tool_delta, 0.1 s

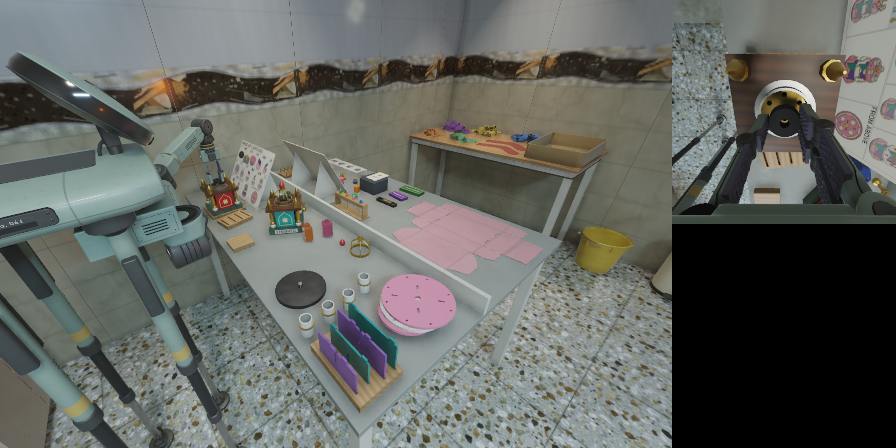R -617 489 1315, 0 100 0, 79 0 61, 35. Base. Camera 663, -2 51 86, 100 4 0

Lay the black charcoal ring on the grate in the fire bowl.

R500500506500500500496 B500500500
